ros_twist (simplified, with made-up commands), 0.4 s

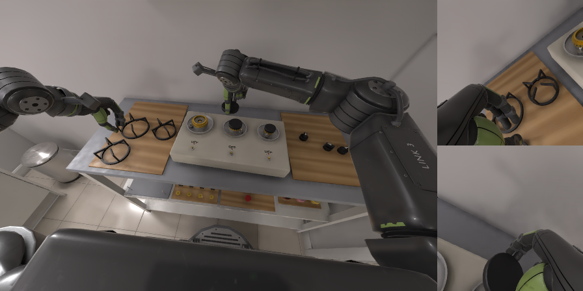R 575 11 175, 0 1 -100, 98 -22 0, 65, tips 15 7 124, 24 87 125, 7 87 125, -10 43 56, -22 42 51. L 402 382 195, 0 0 -100, -100 -1 0, 13, tips 15 -33 124, 24 -61 125, 6 -61 125, -10 -40 66, -21 -39 59. Base. Camera 96 10 548, 59 6 -80, 10 -99 0

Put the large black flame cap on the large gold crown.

right_twist: {linear: {x: -0.069, y: 0.247, z: -0.042}, angular: {x: 0.02, y: -0.01, z: 0.07}}
right_gripper: {position: 0.051}
right_thumb: {thumb_x: 0.000, thumb_y: 0.000, thumb_z: 0.000}
right_index: {index_x: 0.000, index_y: 0.000, index_z: 0.000}
right_middle: {middle_x: 0.000, middle_y: 0.000, middle_z: 0.000}
right_ring: {ring_x: 0.000, ring_y: 0.000, ring_z: 0.000}
right_little: {little_x: 0.000, little_y: 0.000, little_z: 0.000}
left_twist: {linear: {x: 0.000, y: 0.001, z: 0.000}, angular: {x: 0.00, y: 0.00, z: 0.00}}
left_gripper: {position: 0.013}
left_thumb: {thumb_x: 0.000, thumb_y: 0.000, thumb_z: 0.000}
left_index: {index_x: 0.000, index_y: 0.000, index_z: 0.000}
left_middle: {middle_x: 0.000, middle_y: 0.000, middle_z: 0.000}
left_ring: {ring_x: 0.000, ring_y: 0.000, ring_z: 0.000}
left_little: {little_x: 0.000, little_y: 0.000, little_z: 0.000}
cmd_vel: {linear: {x: 0.000, y: 0.000}, angular: {z: 0.000}}
